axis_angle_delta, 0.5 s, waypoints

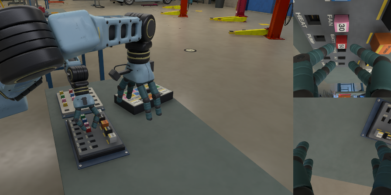R 332 -397 273, 0 0 -100, 0 100 0, 112, tips 19 -66 131, 19 66 131, -19 66 131, -19 -66 131. L 320 -101 52, -12 -43 -90, 95 -31 2, 26, tips 18 21 131, 19 -21 131, -19 -20 131, -19 20 131. Base. Camera -57 -840 599, 61 64 -46, 73 -68 2

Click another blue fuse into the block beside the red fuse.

right position: 0.0 0.0 0.0; rotation: -0.67 -0.74 0.04 0.1
left position: 4.4 9.4 2.6; rotation: 0.46 0.08 -0.88 0.1; gripper: 2.6; thumb: 0.0 0.0 0.0; index: 0.0 0.1 0.0; middle: 0.0 -0.2 0.0; ring: 0.0 0.1 0.0
base: 0.0 -0.1 0.0
